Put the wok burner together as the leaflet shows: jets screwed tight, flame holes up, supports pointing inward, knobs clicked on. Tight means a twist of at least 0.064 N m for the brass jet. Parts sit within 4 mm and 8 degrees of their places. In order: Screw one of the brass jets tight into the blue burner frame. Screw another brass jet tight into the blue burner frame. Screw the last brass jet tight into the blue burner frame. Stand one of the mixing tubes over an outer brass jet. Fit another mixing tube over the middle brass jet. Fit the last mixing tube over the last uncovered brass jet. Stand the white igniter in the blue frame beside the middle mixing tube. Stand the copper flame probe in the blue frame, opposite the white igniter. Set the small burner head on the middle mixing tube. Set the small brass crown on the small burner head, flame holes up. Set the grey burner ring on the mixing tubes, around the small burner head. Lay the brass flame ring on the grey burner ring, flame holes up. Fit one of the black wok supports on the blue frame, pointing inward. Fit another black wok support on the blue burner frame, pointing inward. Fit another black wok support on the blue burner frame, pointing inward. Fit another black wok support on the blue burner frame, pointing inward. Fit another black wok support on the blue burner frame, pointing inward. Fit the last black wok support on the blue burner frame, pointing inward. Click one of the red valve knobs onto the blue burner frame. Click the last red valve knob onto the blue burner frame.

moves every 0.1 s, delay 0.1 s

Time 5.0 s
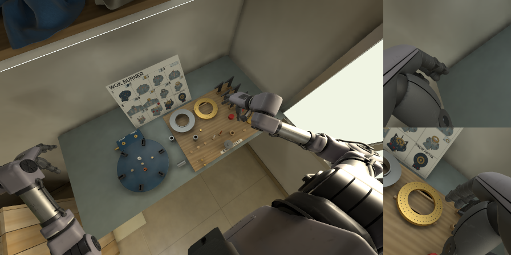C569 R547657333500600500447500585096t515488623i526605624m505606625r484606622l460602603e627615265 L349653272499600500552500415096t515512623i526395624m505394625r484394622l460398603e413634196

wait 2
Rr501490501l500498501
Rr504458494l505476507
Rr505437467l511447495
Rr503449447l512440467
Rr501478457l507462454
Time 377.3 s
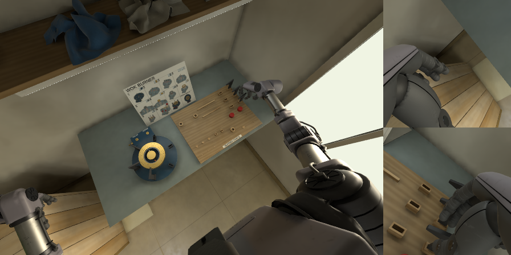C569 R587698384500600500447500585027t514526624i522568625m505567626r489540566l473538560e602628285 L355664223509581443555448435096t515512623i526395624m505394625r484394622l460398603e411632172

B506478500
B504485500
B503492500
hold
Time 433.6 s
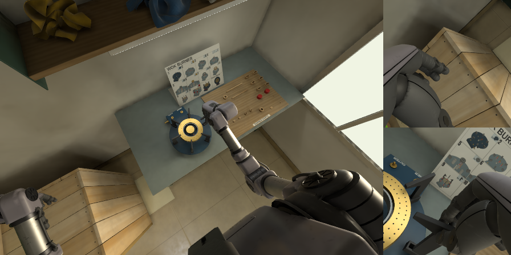C569 R524695340500600500444500583002t515537624i521554626m505554626r488543555l472540551e571657248 L356668218509581443555448435096t515512623i526395624m505394625r484394622l460398603e413637170

hold
hold
hold
hold
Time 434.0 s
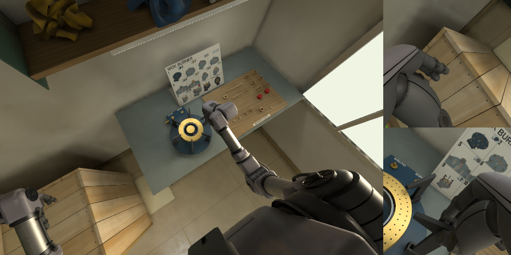C569 R525695341500600500444500583002t515537624i521554626m505554626r488543555l472540551e571657248 L357668219509581443555448435096t515512623i526395624m505394625r484394622l460398603e413637170

hold
R500504500502499502500
R501509500504498504500
R501510500504498504500
R501507500503498503500
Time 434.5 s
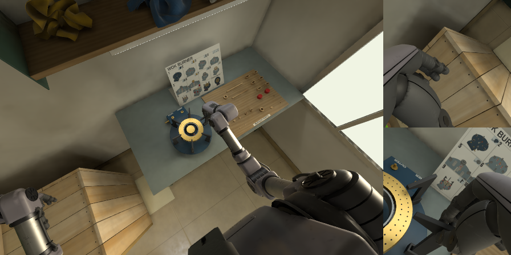C569 R525698341497600503443496582002t515537624i521554626m505554626r488543555l472540551e573657246 L357668219509581443555448435096t515512623i526395624m505394625r484394622l460398603e413637170

Ri499482491
R501501500500500501500
hold
R500499500
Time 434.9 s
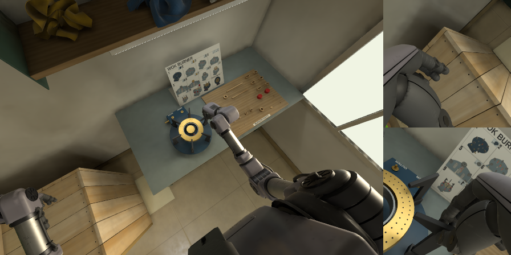C569 R525699341494600505442493581002t515537624i521554625m505554626r488543555l472540551e574657246 L357668219509581443555448435096t515512623i526395624m505394625r484394622l460398603e413637170

hold
hold
R499500501
R499502501
R500504501
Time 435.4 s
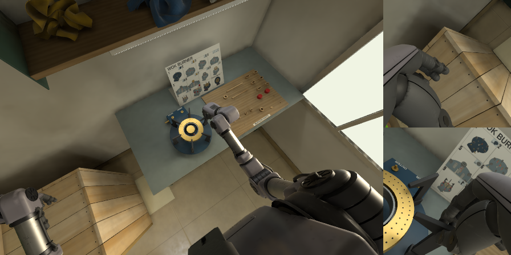C569 R525699341494600505442493581002t515537624i521554625m505554626r488543555l472540551e574657246 L357668219509581443555448435096t515512623i526395624m505394625r484394622l460398603e413637170

R500505500
R500505500
R500505500
R500505500
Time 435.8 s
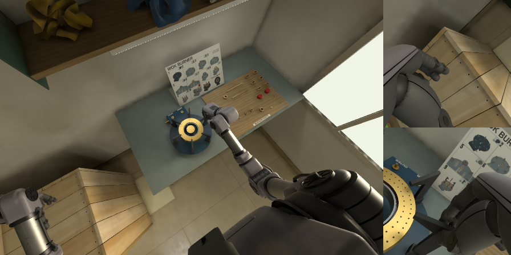C569 R525701341494600505442493581002t515537624i521554625m505554626r488543555l472540551e574657246 L357668219509581443555448435096t515512623i526395624m505394625r484394622l460398603e413637170

R500505500
R500505500
R500504501
R500504501
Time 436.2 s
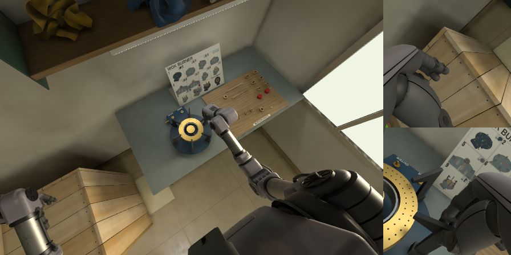C569 R525704341494600505442493581002t515537624i521554625m505554626r488543555l472540551e574657246 L357668219509581443555448435096t515512623i526395624m505394625r484394622l460398603e413637170

R500505500
R500505500
R500505500
R500504500
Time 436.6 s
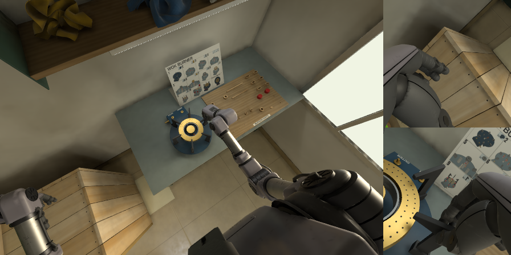C569 R525706341494600505442493581002t515537624i521554625m505554626r488543555l472540551e573657246 L357668219509581443555448435096t515512623i526395624m505394625r484394622l460398603e413637170

R500503500
R500499500
hold
R501500500
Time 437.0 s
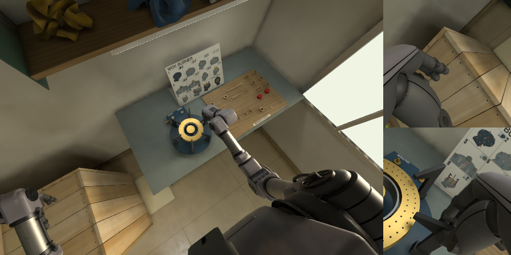C569 R525706342494600505442493581002t515537624i521554625m505554626r488543555l472540551e573657246 L357668219509581443555448435096t515512623i526395624m505394625r484394622l460398603e413637170

hold
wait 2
Rt502517494i499489496m500491496
Rt500503499i500498499m500498499
Rt500499500i500501500m500501500
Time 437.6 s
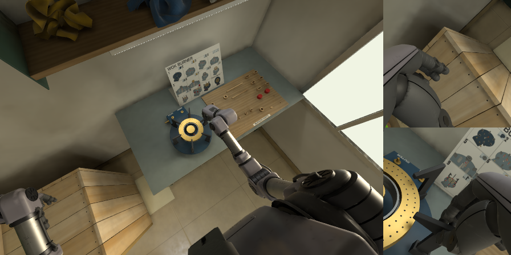C569 R525706342494600505442493581003t515536624i521555626m505554626r488543555l472540551e573657246 L357668219509581443555448435096t515512623i526395624m505394625r484394622l460398603e413637170

hold
Rt500500499i500501500m500501500
Rt500500499
Rt500497500i500504500m500504500
Rt500492500i501508499m500509499r500498504l500499503
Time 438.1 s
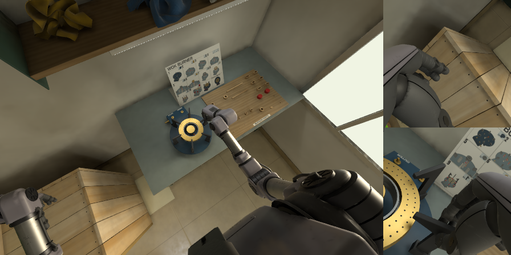C569 R525706342494600505442493581007t515534623i521557626m505556626r488543555l472540551e573657246 L357668219509581443555448435096t515512623i526395624m505394625r484394622l460398603e413637170

Rt500492501i501508500r500499505l501498505
Rt500496501r500500507l501498506
Rr500499506l500499505
Rt500501500r500499505l500499504
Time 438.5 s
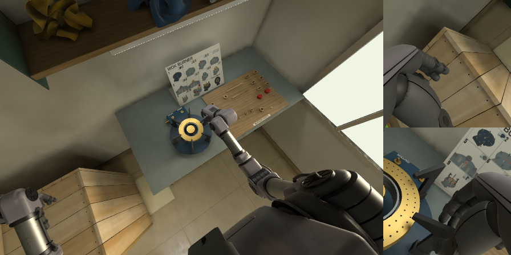C569 R525706342494600505442493581023t515527625i522565625m505565625r488542562l473538556e573657246 L357668219509581443555448435096t515512623i526395624m505394625r484394622l460398603e413637170

Rr500499503
Rl500500501
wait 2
R500496500t500498500i500503500m500503500
R501487500t500494500i501506500m500506500
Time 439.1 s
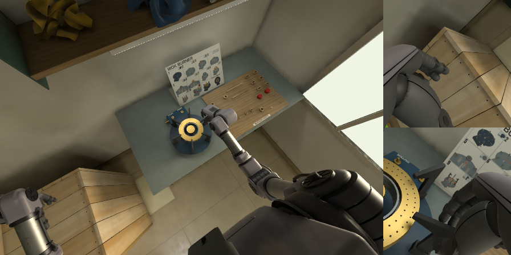C569 R525706342494600505442493581022t515528624i522565626m505565625r489540566l473538559e573657246 L357668219509581443555448435096t515512623i526395624m505394625r484394622l460398603e413637170

R508484503500499499500t500491500i501509500m500509500
R525492508500497499500t500489500i501511500m500511500
R541505513499496499500t500491500m500509500
R553516517499496499500m500505500
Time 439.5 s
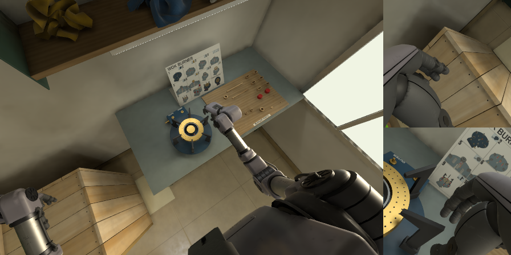C569 R531702344495600505440493580043t515518624i523576626m505576625r489540566l473538559e579656248 L357668219509581443555448435096t515512623i526395624m505394625r484394622l460398603e413637170

R557522519499495499500i500502500
R557523518499495498500
R559523519499495498500
R558523519499495498500
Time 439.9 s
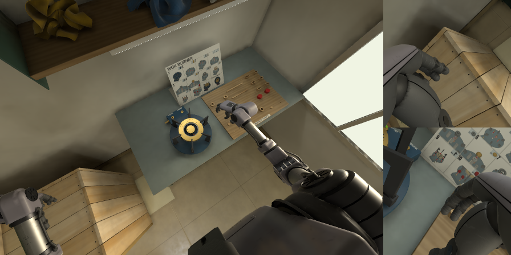C569 R555711351497600502434496575050t515514624i523579626m505579625r489540566l473538559e598648257 L357668219509581443555448435096t515512623i526395624m505394625r484394622l460398603e413637170

R556523519499495498500
R550520517499496499500
R543517514499497499500
R536514511499497499500
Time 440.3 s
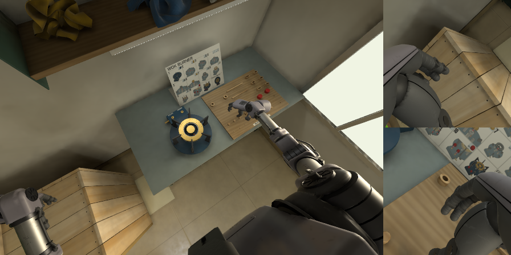C569 R577720358499600501429499571050t515514624i523579626m505579625r489540566l473538559e606641267 L357668219509581443555448435096t515512623i526395624m505394625r484394622l460398603e413637170

R525511508
R511505504500499499500
hold
hold
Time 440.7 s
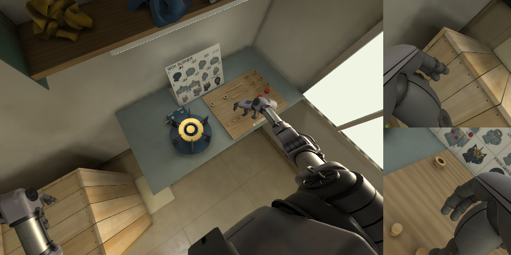C569 R586724361500600500428500569050t515514624i523579626m505579625r489540566l473538559e605638274 L357668219509581443555448435096t515512623i526395624m505394625r484394622l460398603e413637170

R500500500
B500498500
B501490500
B503478500
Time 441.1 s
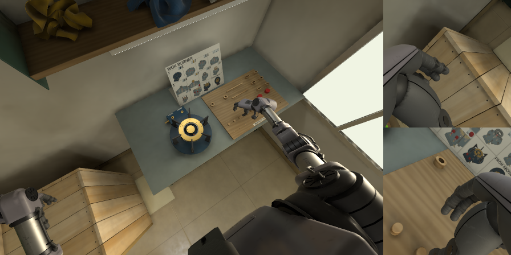C569 R586724361500600500428500569050t515514624i523579626m505579625r489540566l473538559e605638274 L357668219509581443555448435096t515512623i526395624m505394625r484394622l460398603e413637170

B505465500
B506453501
B507444501
B507439501
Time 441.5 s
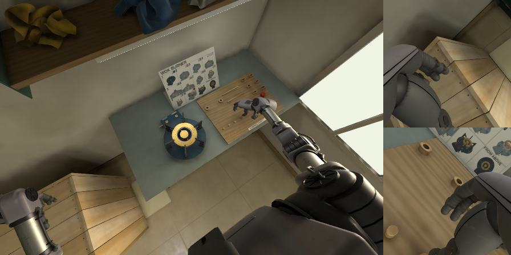C569 R588721370500600500427500568050t515514624i523579626m505579625r489540566l473538559e605635281 L359665225510582443556448435096t515512623i526395624m505394625r484394622l460398603e414634175

B508435501
B508436501
B508438500
B507444500
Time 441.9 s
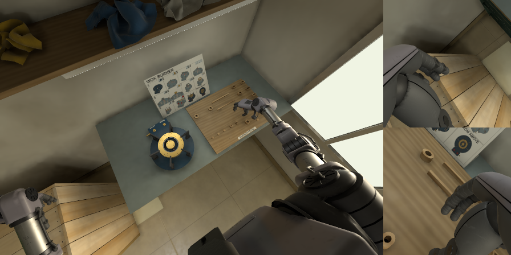C569 R588717369500600500426500568050t515514624i523579626m505579625r489540566l473538559e608632282 L361662222510582443556448436096t515512623i526395624m505394625r484394622l460398603e419631174

B506453501
B504464501
B503476500
B501490500
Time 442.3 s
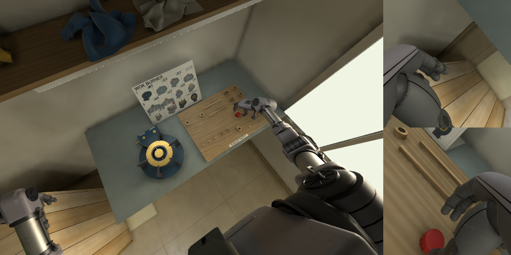C569 R584717366500600500427500568050t515514624i523579626m505579625r489540566l473538559e603632278 L356662220510582443556448435096t515512623i526395624m505394625r484394622l460398603e412631171

hold
hold
hold
hold
